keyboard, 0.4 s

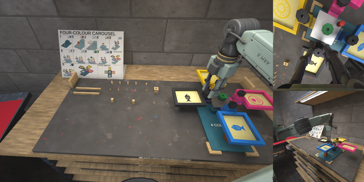R 317 387 422, 0 100 0, 34 0 -94, 35. Base. Camera 552, 0 68 73, 100 0 0

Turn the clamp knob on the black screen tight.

> q45
